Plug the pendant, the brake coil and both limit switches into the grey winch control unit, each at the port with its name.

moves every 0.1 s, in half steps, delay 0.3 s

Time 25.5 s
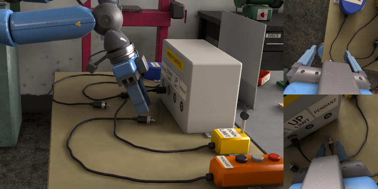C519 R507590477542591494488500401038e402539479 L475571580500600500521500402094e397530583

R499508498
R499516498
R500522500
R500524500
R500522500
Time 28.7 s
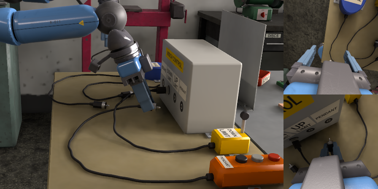C519 R512586474542591499497500400018e407537478 L475571580500600500521500402094e397530583

R525498486499480498500
R514498491499486498500
R505498496500494500500
hold
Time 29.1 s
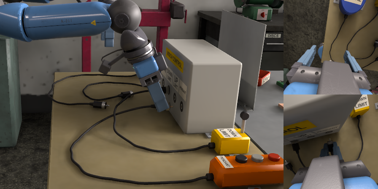C519 R519585470542590507518500402018e414533474 L475571580500600500521500402094e397530583

hold
hold
R505500502
R512500503
R515498504
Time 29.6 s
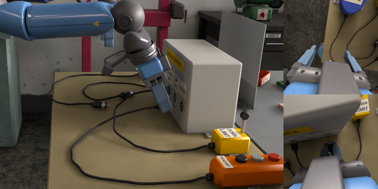C519 R520585470542591508519500402018e415532474 L475571580500600500521500402094e397530583

R516500506
R518500505
R520498504499500498500
R526498503500500496500
